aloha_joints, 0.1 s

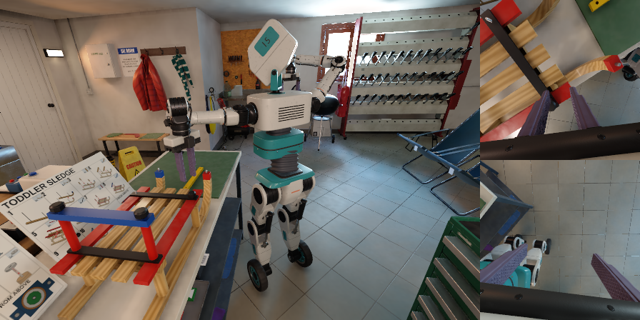R joints -3 131 33 110 -41 97 -143, 321 -300 367, 0 0 -100, 0 -100 0, 128. L joints 102 80 58 94 -94 -109 -147, -193 595 223, 0 0 -100, 47 -88 0, 40. Torso joints 388. Base. Camera -947 746 602, 82 -41 -40, -46 -89 -4
[1.785, 1.389, 1.019, 1.644, -1.632, -1.910, -2.560, 0.31, -0.045, 2.289, 0.577, 1.925, -0.722, 1.692, -2.495, 1.00, 0.388, 0.000, 0.000, 0.000]

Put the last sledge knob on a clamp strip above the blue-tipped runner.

[1.854, 1.153, 1.056, 1.821, -1.749, -1.791, -2.528, 0.31, -0.046, 2.288, 0.577, 1.922, -0.720, 1.695, -2.497, 1.00, 0.387, 0.000, 0.000, 0.000]
